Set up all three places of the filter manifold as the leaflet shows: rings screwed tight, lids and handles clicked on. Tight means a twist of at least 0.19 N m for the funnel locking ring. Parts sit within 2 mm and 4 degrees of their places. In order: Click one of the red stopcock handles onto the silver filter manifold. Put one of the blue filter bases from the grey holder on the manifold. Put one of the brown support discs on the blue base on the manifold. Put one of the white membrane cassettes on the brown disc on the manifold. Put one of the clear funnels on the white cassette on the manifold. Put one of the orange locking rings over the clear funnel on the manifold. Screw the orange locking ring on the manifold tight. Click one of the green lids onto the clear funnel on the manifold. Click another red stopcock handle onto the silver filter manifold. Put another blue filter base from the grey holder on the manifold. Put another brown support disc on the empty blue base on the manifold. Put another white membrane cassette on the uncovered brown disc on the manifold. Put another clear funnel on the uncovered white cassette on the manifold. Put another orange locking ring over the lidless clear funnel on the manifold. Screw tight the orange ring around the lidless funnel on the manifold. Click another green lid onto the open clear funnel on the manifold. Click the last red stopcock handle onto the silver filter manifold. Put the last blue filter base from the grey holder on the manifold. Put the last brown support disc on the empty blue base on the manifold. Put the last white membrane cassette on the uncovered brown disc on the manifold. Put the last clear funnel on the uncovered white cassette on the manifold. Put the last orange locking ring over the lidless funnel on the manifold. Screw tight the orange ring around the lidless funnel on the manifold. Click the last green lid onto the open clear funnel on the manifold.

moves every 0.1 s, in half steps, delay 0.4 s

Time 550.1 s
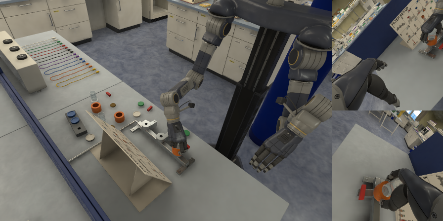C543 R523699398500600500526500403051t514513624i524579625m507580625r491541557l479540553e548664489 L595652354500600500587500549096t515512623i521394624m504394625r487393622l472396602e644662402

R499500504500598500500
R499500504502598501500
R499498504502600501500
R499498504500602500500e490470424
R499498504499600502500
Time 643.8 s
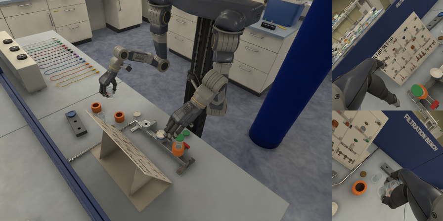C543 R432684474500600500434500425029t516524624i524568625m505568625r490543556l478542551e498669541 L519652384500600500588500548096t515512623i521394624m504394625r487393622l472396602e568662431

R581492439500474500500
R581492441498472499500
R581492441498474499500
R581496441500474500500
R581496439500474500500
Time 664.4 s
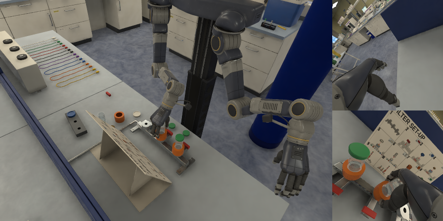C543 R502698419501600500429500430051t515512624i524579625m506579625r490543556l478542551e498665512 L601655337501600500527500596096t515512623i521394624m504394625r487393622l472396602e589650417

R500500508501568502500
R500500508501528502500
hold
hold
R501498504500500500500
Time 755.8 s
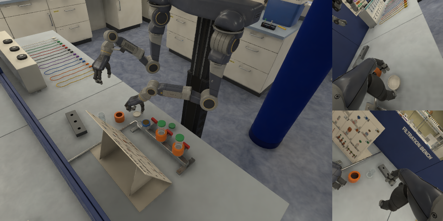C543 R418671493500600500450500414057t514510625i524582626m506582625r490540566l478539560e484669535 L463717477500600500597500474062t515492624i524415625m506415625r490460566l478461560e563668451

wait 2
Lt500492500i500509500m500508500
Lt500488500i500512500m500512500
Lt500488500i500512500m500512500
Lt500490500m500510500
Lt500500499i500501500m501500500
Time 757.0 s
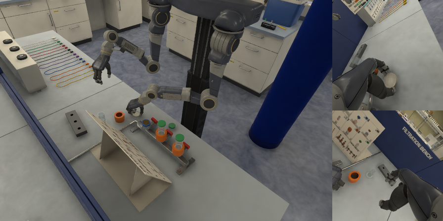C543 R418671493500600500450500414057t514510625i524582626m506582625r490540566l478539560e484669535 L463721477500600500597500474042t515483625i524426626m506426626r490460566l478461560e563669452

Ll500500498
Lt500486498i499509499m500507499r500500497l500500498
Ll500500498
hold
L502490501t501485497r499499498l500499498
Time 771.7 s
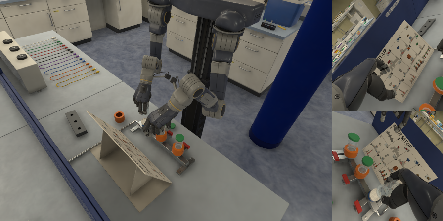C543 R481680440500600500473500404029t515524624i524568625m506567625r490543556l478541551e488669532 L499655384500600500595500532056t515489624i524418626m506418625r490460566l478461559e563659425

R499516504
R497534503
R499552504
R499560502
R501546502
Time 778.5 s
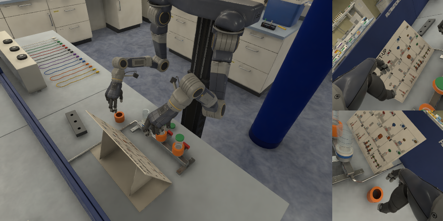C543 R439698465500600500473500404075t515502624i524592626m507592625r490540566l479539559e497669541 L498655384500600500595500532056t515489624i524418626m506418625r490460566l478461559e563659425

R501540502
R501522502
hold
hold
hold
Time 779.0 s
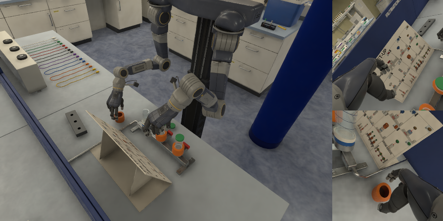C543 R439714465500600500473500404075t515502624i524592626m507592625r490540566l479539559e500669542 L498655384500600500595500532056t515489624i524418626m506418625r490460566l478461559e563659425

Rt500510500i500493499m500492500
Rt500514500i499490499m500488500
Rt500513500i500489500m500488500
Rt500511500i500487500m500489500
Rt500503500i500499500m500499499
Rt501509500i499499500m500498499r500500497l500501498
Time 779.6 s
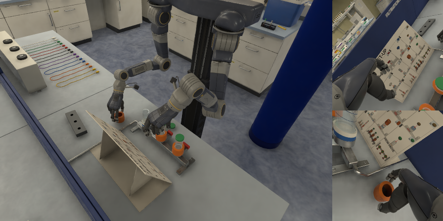C543 R439716465500600500473500404071t515504624i524590626m507590625r490540566l479539559e500669543 L498655384500600500595500532056t515489624i524418626m506418625r490460566l478461559e563659425

Rt501515498i499497499m500496498l501500497
Rr500500497l501500497
Rt500514498i499492499m500491498r500500497l501500498
Rr500500497l500500498
Ri499491500r500500497l500500498
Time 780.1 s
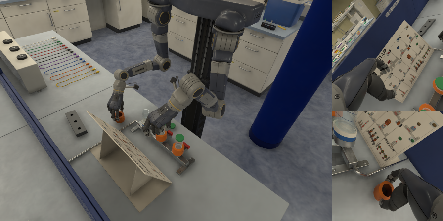C543 R439716465500600500473500404053t515513624i524581625m507581625r490540565l479539559e500669543 L498655384500600500595500532056t515489624i524418626m506418625r490460566l478461559e563659425

Rr500500497l500500498
hold
Rt501515498m500492499r500501498l500501498
hold
hold
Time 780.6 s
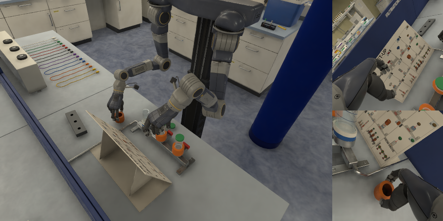C543 R439716465500600500473500404051t515515624i524581625m506581625r490540560l479539554e500669543 L498655384500600500595500532056t515489624i524418626m506418625r490460566l478461559e563659425

R501490502500498500500r499501499l500501499
R502472501500496500500
R502446501500490500500
R506422500500482500500r500501499l500501499
R510408495500478500500
R517406493501478498500
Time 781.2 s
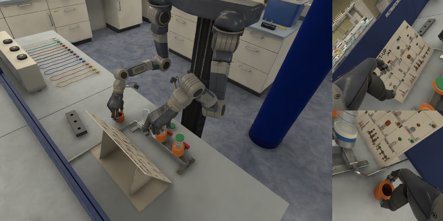C543 R439714465500600500474500403051t515514624i524581626m506581625r490541557l478541552e500669542 L498655384500600500595500532056t515489624i524418626m506418625r490460566l478461559e563659425

R524408489501476498500
R532412483500476500500
R541418477500476500500
R551424471501476498500
R560434468501476498500
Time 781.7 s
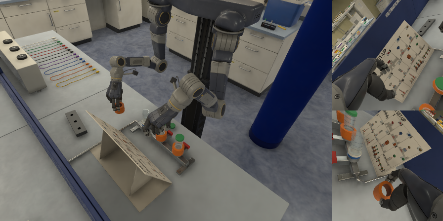C543 R442692463500600500492500400051t515515624i524580626m506581625r490542556l478542551e494670538 L498655384500600500595500532056t515489624i524418626m506418625r490460566l478461559e563659425

R567446464500476500500
R575458460500478500500e469492472
R578466457500478500500
R580476456499476498500
R583486454499476498500
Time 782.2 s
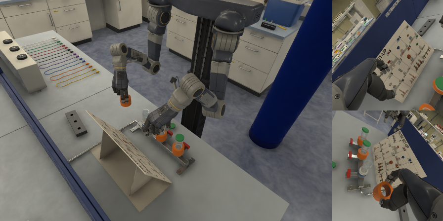C543 R457670454500600500517500401051t515515624i524581626m506581625r490542556l478542551e482668528 L498655384500600500595500532056t515489624i524418626m506418625r490460566l478461559e563659425

R570500463500480500500
R547518477500484500500
R524520491498490499500
R506510500
hold
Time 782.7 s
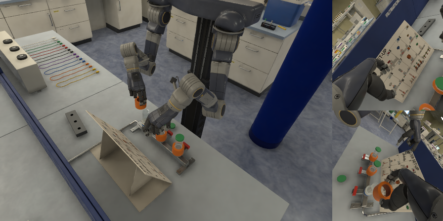C543 R478665442500600501538501407051t515515624i524581626m506581625r490542556l478542551e477665520 L498655384500600500595500532056t515489624i524418626m506418625r490460566l478461559e563659425

hold
hold
R500504500
R498512499
R498532499506500502500
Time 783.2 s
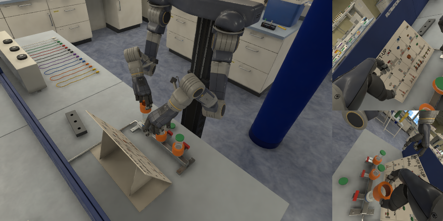C543 R481668440500600500542500409051t515515624i524580626m506581625r490542556l478542551e478666521 L498655384500600500595500532056t515489624i524418626m506418625r490460566l478461559e563659425

R500548500511500505500
R502552499516500509500
R503546497518500510500
R503530497511500505500
R502516501504500501500
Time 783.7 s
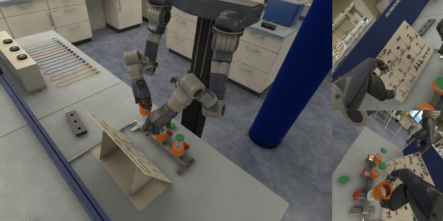C543 R481673440499600503541503409051t515515624i524581626m506581625r490542556l478542551e479666521 L499655384500600500595500532056t515489624i524418626m506418625r490460566l478461559e563659425

R501508504
R501508504
R500508506
R500508508
R498508508
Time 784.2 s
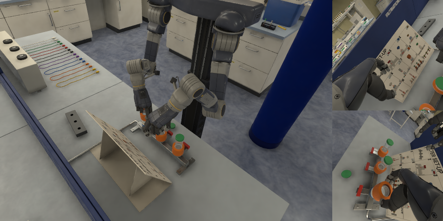C543 R481682439494599513541515410051t515514624i524580626m506580625r490542556l478542551e479666520 L499655384500600500595500532056t515489624i524418626m506418625r490460566l478461559e563659425

R497508510
R499510510
R500512508
R498514506
R500516506
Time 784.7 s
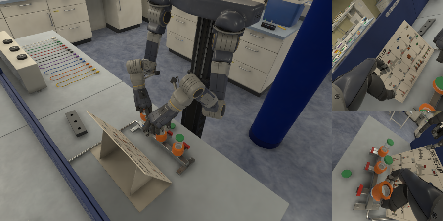C543 R481682439494599513541514410051t515514624i524580626m506581625r490542556l478542551e479666521 L499655384500600500595500532056t515489624i524418626m506418625r490460566l478461559e563659425

R501518504
R501520504
hold
hold
hold
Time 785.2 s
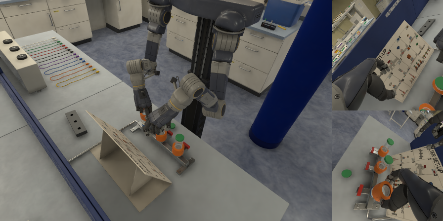C543 R481683440494599513541515410051t515514624i524580625m506580625r490542556l478542551e479666521 L499655384500600500595500532056t515489624i524418626m506418625r490460566l478461559e563659425

R501504504
R499500504
R498500501
R496502501
R498502499
R500500500
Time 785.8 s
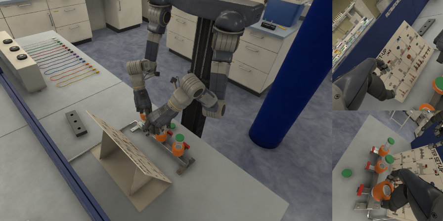C543 R481684440494599514541515410051t515514624i524580626m506580625r490542556l478542551e479666521 L499655384500600500595500532056t515489624i524418626m506418625r490460566l478461559e563659425

R504502501
R506502502
R507502504
R506502506
R506502508
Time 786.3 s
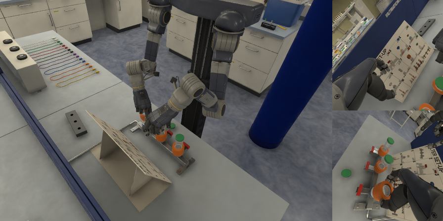C543 R480684439494599514541515410051t515514624i524580626m506580625r490542556l478542551e479666521 L499655384500600500595500532056t515489624i524418626m506418625r490460566l478461559e563659425

R503502509
R501502509t503515498m500494499r500501500
R500502508
R498502508
R496502507
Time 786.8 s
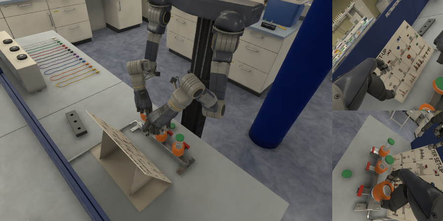C543 R481684440494599513541515410051t514514624i524580626m506580625r490542556l478542551e480666522 L499655384500600500595500532056t515489624i524418626m506418625r490460566l478461559e563659425

R494502505
R495502503
R496502501
R496502501
R496502499
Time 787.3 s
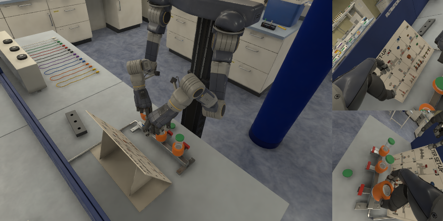C543 R481684440494599513541515410051t516514624i524580626m506580625r490543556l478542551e480666522 L499655384500600500595500532056t515489624i524418626m506418625r490460566l478461559e563659425

R499502498
R504502501t499515498
R505502506
R505506506
R503510505
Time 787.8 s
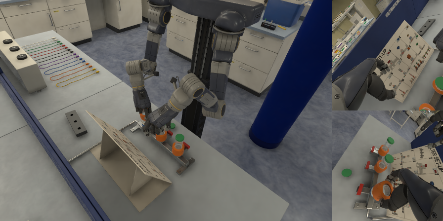C543 R480684440494599514541515410051t517514624i524580626m506580625r490543556l478542551e479666521 L499655384500600500595500532056t515489624i524418626m506418625r490460566l478461559e563659425

R503510505
hold
hold
R501504504
R501500504
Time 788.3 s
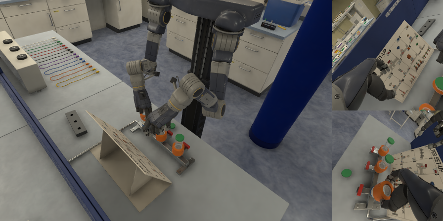C543 R480684440494599513541515410051t514514624i524580626m506580625r490543556l478542551e480666522 L499655384500600500595500532056t515489624i524418626m506418625r490460566l478461559e563659425

R498502501
R496502499
R498502499
R502502499
R504502499
R506502500
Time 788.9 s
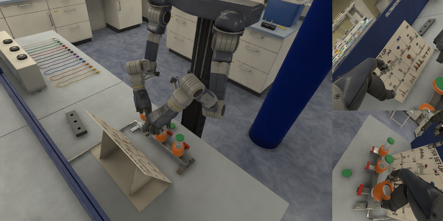C543 R480684440494599514541515410051t515514624i524580626m506580625r490543556l478542551e479666521 L499655384500600500595500532056t515489624i524418626m506418625r490460566l478461559e563659425

R507502504
R508502507
R508502509
R505502510t503515499i498493499m501494500
R501502511
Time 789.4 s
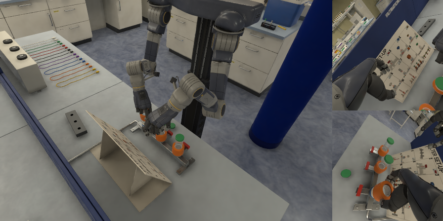C543 R481684439494599514541515410051t515514624i524580626m506580625r490543556l478542551e479666521 L498655384500600500595500532056t515489624i524418626m506418625r490460566l478461559e563659425

R497504510
R495504509
R495504509
R494504506
R493504502
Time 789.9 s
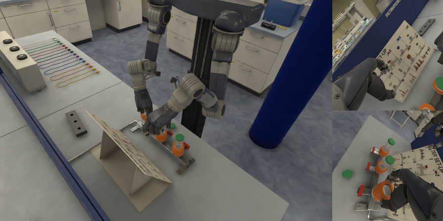C543 R481684440494599513541515410052t515514624i523580625m506580626r490543556l478542551e480666522 L499655384500600500595500532056t515489624i524418626m506418625r490460566l478461559e563659425

R494504500
R496504499
R496504499
R499504498
R504504501t499515498i499492499
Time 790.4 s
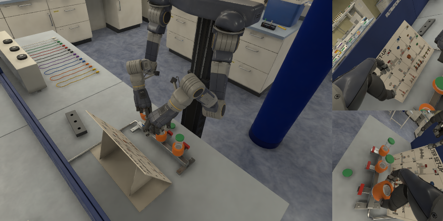C543 R480684440494599513541515410052t516514624i523581625m506580626r490543556l478542551e479666522 L499655384500600500595500532056t515489624i524418626m506418625r490460566l478461559e563659425

R507504504
R505508506
R503510505
hold
hold
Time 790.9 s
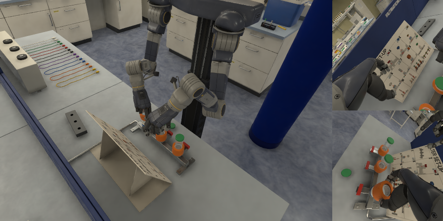C543 R480684440494599514541515410051t516514624i523580625m506580626r490543556l478542551e479666521 L499655384500600500595500532056t515489624i524418626m506418625r490460566l478461559e563659425

hold
R501502502498500499500
R501496502496500501500
R503494505489500501500
R502490507483500501500
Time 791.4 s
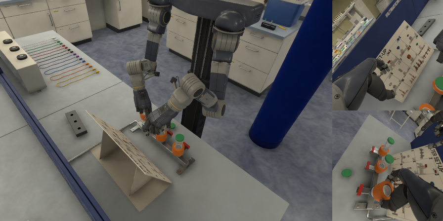C543 R480684440494599513541515410051t515513624i523580625m506580626r490543556l478542551e480666522 L499655384500600500595500532056t515489624i524418626m506418625r490460566l478461559e563659425

R501488511477500501500
R503490511474500503500
R503492509477500501500
R500492506482500503500
R501496504491500501500
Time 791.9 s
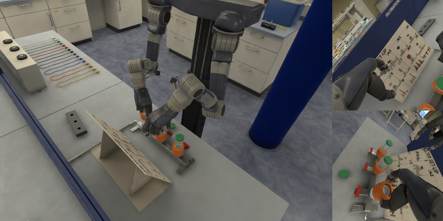C543 R481682440493600504541506409052t515514624i523580625m507580626r490543556l478542551e482667525 L498655384500600500595500532056t515489624i524418626m506418625r490460566l478461559e563659425

hold
hold
hold
R502500501506500506500
R502502499515500513500
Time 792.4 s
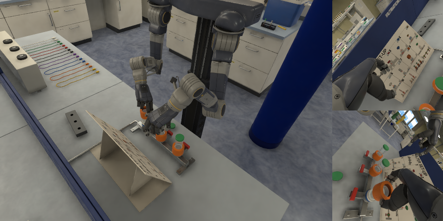C543 R481681441491599488541493409052t515514624i523580625m507580626r490543556l478542551e488669534 L499655384500600500595500532056t515489624i524418626m506418625r490460566l478461559e563659425

R503504497517500512500
R503506497516500509500
R504506499511500505500
R501506502
hold
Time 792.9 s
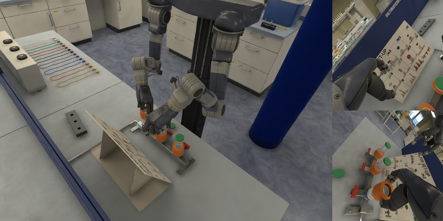C543 R481681440486599495541502409052t515514624i523580625m507580626r490543556l478542551e486669531 L499655384500600500595500532056t515489624i524418626m506418625r490460566l478461559e563659425

R498500508
R498500508
R498500506
R499502504
R501504504
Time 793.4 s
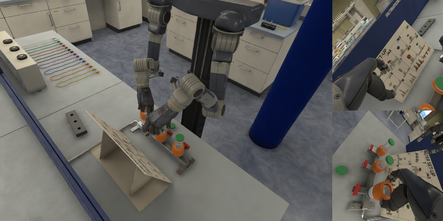C543 R481683440482598502541509409052t515514624i523580625m507580626r490543556l478542551e484668528 L499655384500600500595500532056t515489624i524418626m506418625r490460566l478461559e563659425

R501504504
R501504502
R502504501
R502506499
hold
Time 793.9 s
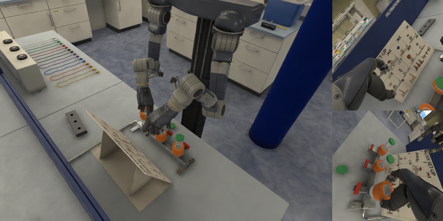C543 R481684441483598502541509409052t515514624i523580625m507580626r490543556l478542551e485668529 L498655384500600500595500532056t515489624i524418626m506418625r490460566l478461559e563659425

hold
hold
R501506504492500498500
R499512504485500493500
R498516506483500493500
